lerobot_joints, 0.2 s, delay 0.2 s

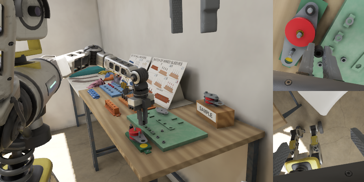R joints -22 146 49 79 -41 106 -148, 398 -243 1309, 0 0 -100, 0 -100 0, 110. L joints 101 60 -115 114 -92 74 -9, 397 266 921, 0 1 -100, 89 46 1, 16. Torso joints 437. Base. Camera 246 -583 1308, 15 95 -27, 98 -18 -9
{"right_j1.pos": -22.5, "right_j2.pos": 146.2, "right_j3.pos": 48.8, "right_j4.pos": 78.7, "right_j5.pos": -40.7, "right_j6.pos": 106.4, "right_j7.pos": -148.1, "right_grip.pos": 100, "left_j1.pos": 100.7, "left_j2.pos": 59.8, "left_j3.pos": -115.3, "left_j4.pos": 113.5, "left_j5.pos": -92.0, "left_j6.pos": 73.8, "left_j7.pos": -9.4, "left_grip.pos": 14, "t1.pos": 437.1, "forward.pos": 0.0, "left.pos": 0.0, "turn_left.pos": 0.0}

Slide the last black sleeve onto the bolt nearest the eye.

{"right_j1.pos": -22.4, "right_j2.pos": 146.8, "right_j3.pos": 49.0, "right_j4.pos": 77.5, "right_j5.pos": -40.5, "right_j6.pos": 107.2, "right_j7.pos": -148.5, "right_grip.pos": 100, "left_j1.pos": 103.4, "left_j2.pos": 54.9, "left_j3.pos": -116.5, "left_j4.pos": 120.7, "left_j5.pos": -91.4, "left_j6.pos": 73.2, "left_j7.pos": -11.1, "left_grip.pos": 0, "t1.pos": 432.2, "forward.pos": 0.0, "left.pos": 0.0, "turn_left.pos": 0.0}
